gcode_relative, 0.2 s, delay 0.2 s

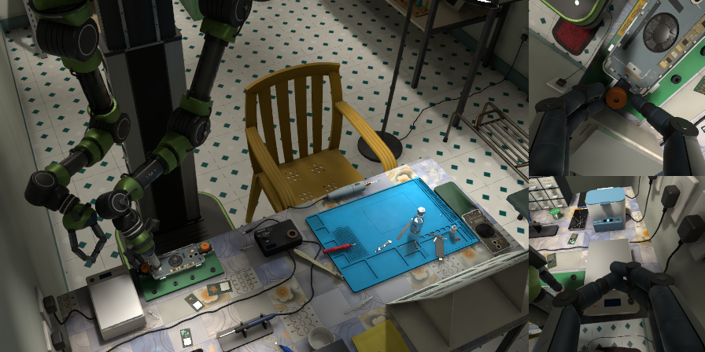R 450 -337 157, 82 0 -58, 0 -100 0, 0, tips 0 -1 139, 12 1 144, -12 0 144. L 461 -208 58, 0 -1 -100, 84 54 0, 32, tips 0 25 146, 12 -24 146, -12 -24 147. Base. Camera 1450 -312 1398, -63 31 -72, 42 91 1

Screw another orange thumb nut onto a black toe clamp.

T1 M100 (thumb) 0.0 -10.8 7.3
T1 M100 (index) 0.0 10.2 5.5
T1 M100 (middle) 0.0 10.2 5.5
T2 G91 G1 X0.0 Y0.0 Z0.0 A0.0 B0.0 C0.0 S16.5
T2 M100 (thumb) 0.0 -3.5 0.0
T2 M100 (index) 0.0 3.1 0.0
T2 M100 (middle) 0.0 3.1 0.0
